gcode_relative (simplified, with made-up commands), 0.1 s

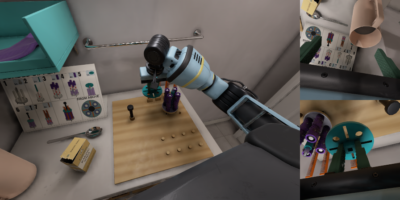R 561 -199 207, 26 -5 -96, 19 98 0, 21. L 355 348 361, 43 0 -90, 0 100 0, 110. Base. Camera 167 -30 561, 65 -26 -71, -37 -93 0

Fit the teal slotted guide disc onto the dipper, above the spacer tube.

T1 G91 G1 X-4.7 Y-5.8 Z3.6 A0.0 B0.0 C0.0 S17.6
